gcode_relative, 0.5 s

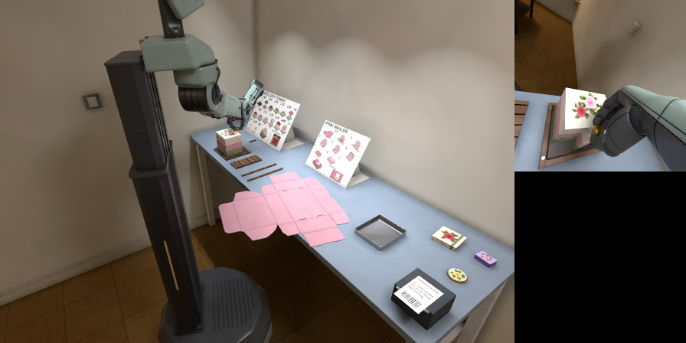R 238 661 147, 0 0 -100, -97 22 0, 18, tips 20 37 149, 30 73 150, 8 76 149, -13 49 76. Base. Camera 138 -1033 824, 10 86 -50, 99 -15 -5

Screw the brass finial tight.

G91 G1 X-0.2 Y-0.2 Z-0.3 A-0.1 B0.0 C-14.0 S3.0
M100 (thumb) 0.0 -0.8 -0.4
M100 (index) 0.1 -1.4 -0.3
M100 (middle) 0.0 -1.8 -0.4
M100 (ring) 0.0 1.1 -5.1
